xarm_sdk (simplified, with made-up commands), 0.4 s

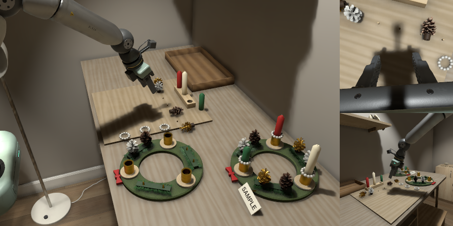R 625 183 1010, 39 14 -91, 33 -94 -1, 51. Camera 387 -767 1572, 26 78 -57, 94 -33 -1
arm.set_servo_cartesian([624.5, 183.4, 1010.2, -179.5, -24.6, 19.1])
arm.set_gripper_position(394)

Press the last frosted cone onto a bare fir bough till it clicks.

arm.set_servo_cartesian([664.4, 272.6, 994.6, -180.0, -25.7, 32.6])
